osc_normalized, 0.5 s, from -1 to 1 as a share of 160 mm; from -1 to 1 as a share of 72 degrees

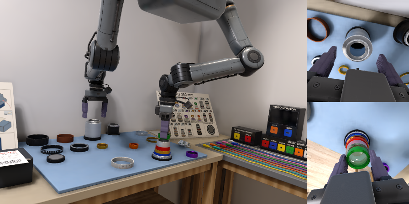R 67 -55 113, 0 0 -100, 63 -77 0, 50. L 438 61 130, -1 0 -100, -1 -100 0, 92. Base. Camera -604 655 334, 73 -68 -10, -68 -73 9

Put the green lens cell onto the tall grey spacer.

[-0.001, 0.006, -0.032, 0.000, 0.000, 0.000, 0.22, 0.013, 0.001, -0.081, 0.000, 0.000, 0.000, -0.95, 0.000, 0.000, 0.000]
